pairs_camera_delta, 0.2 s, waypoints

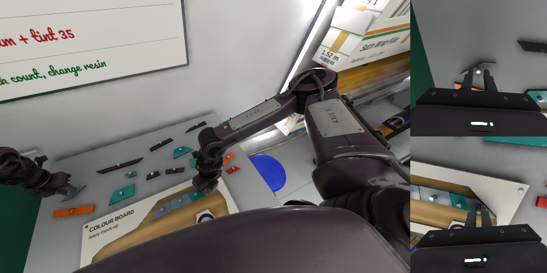R 2 223 600, -7 70 71, 77 -42 48, 10. L -588 236 599, 0 61 79, 93 -29 22, 24. Base. Camera 646, 0 -61 -79

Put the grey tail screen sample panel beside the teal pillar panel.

R: position x=+0 y=+3 z=+6 rotation rx=+0.1 ry=-0.2 rz=+0.1 grip=-10 | L: position x=+0 y=+4 z=+6 rotation rx=+0.1 ry=+0.0 rz=+0.0 | base forward=+0 left=+0 turn_left=+0.0
